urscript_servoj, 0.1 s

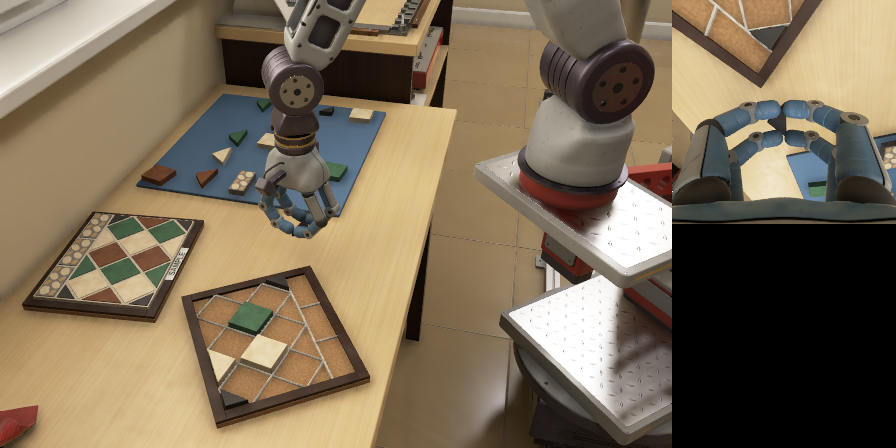R joints 15 30 121 -1 28 43, 754 -118 58, -1 0 -100, 54 -84 0, 2, tips 19 -11 130, 18 8 130, -18 8 130, -18 -9 131. Torso joints 317. Base. Camera 1085 645 670, -37 -72 -59, -89 46 0
servoj([0.2571, 0.5322, 2.1204, -0.0105, 0.4957, 0.7579])
rq_move(251)
set_thumb([0.019, -0.011, 0.130])
set_index([0.018, 0.008, 0.130])
set_middle([-0.018, 0.008, 0.130])
set_ring([-0.018, -0.009, 0.131])
set_torso([0.317])
set_base([0.000, 0.000, 0.0000])

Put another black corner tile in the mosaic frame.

servoj([0.1815, 0.5400, 2.1033, 0.0054, 0.5087, 0.8076])
rq_move(255)
set_thumb([0.019, -0.009, 0.129])
set_index([0.018, 0.005, 0.130])
set_middle([-0.018, 0.004, 0.128])
set_ring([-0.018, -0.004, 0.127])
set_base([0.000, 0.000, -0.0004])
